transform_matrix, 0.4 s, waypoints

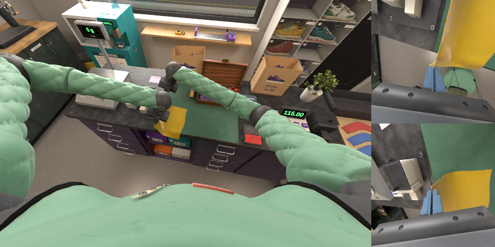R 763 135 1020, 7 34 -94, -18 -92 -35, 2. L 552 175 1021, 6 34 -94, -18 -92 -34, 2. Base. Head 0 58. Camera 135 4 1680, 52 0 -85, 0 -100 0
right matrix: 0.981 -0.184 0.065 0.763 -0.195 -0.919 0.343 0.135 -0.003 -0.349 -0.937 1.020; gripper: 0.002
left matrix: 0.982 -0.177 0.065 0.552 -0.189 -0.923 0.336 0.175 0.000 -0.342 -0.940 1.021; gripper: 0.002
base: 0.000 0.000 0.000
head: -0.002 1.010

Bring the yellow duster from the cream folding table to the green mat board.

right matrix: 0.969 -0.188 0.157 0.733 -0.245 -0.736 0.631 0.018 -0.003 -0.650 -0.760 0.956; gripper: 0.005
left matrix: 0.971 -0.181 0.154 0.525 -0.238 -0.742 0.627 0.071 0.000 -0.646 -0.764 0.956; gripper: 0.005
